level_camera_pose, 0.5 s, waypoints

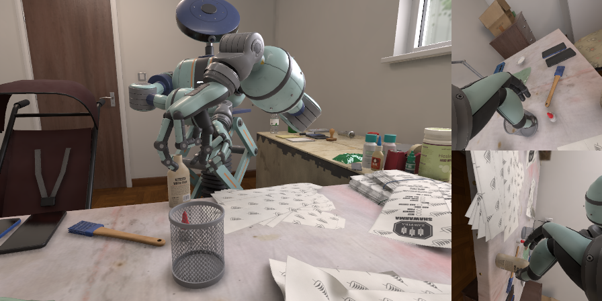R -64 164 647, -66 56 -50, 60 -1 -80, 55, tips 15 12 125, 24 82 125, 6 83 125, -10 40 66. L -67 105 438, 0 100 -2, 83 1 55, 44, tips 15 -18 124, 24 -76 125, 6 -76 125, -10 -40 66. Camera 260, 0 20 98, 100 1 0
R484541412434556450560499420055t500500500i500500500m500500500r500500500 L483526359500600498583501555044t500500500i500500500m500500500r500500500

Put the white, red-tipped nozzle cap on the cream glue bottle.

R484543410434554448562500422056i500501500r500499500 L480545362501600501588499548044
